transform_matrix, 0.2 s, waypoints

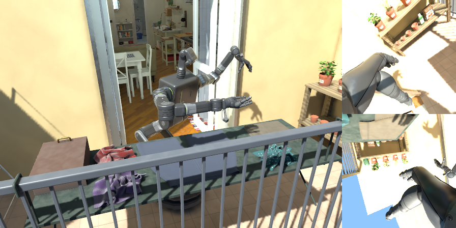R 599 23 1062, 74 57 37, -30 77 -57, 96, tips 15 -12 123, 21 106 124, 4 106 125, -13 107 122, -28 104 102. L 199 719 1023, 0 0 -100, -57 -82 0, 96, tips 15 12 123, 21 -106 124, 4 -106 125, -13 -107 122, -28 -104 102. Base. Camera 1211 -1289 1623, -64 65 -42, 73 69 -4
right matrix: 0.603 -0.302 0.738 0.599 -0.308 0.765 0.565 0.023 -0.735 -0.568 0.369 1.062; gripper: 0.096; thumb: 0.015 -0.012 0.123; index: 0.021 0.106 0.124; middle: 0.004 0.106 0.125; ring: -0.013 0.107 0.122; little: -0.028 0.104 0.102
left matrix: 0.820 -0.573 -0.003 0.199 -0.573 -0.820 0.000 0.719 -0.002 0.001 -1.000 1.023; gripper: 0.096; thumb: 0.015 0.012 0.123; index: 0.021 -0.106 0.124; middle: 0.004 -0.106 0.125; ring: -0.013 -0.107 0.122; little: -0.028 -0.104 0.102
base: 0.000 0.000 0.000

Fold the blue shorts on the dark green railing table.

right matrix: 0.232 -0.245 0.941 0.642 -0.182 0.940 0.290 -0.024 -0.956 -0.238 0.173 1.057
